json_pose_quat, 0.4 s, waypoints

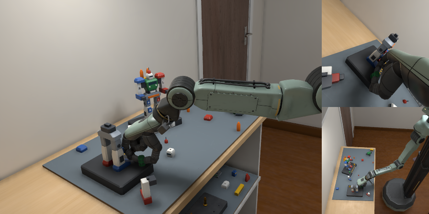R 632 256 43, 6 0 -100, 97 25 6, 6, tips 22 37 129, 25 70 131, 8 54 76, -13 52 68. Base. Camera 137 724 476, 61 -71 -36, -78 -62 -8
{"arm": {"position": [0.632, 0.256, 0.043], "rotation": [0.024, 0.612, 0.790, 0.020], "gripper": 0.006, "thumb": [0.022, 0.037, 0.129], "index": [0.025, 0.070, 0.131], "middle": [0.008, 0.054, 0.076], "ring": [-0.013, 0.052, 0.068]}, "base": [0.000, 0.000, 0.000]}

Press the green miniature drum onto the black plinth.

{"arm": {"position": [0.632, 0.257, 0.048], "rotation": [0.024, 0.611, 0.791, 0.020], "thumb": [0.022, 0.036, 0.129], "middle": [0.008, 0.053, 0.076]}}
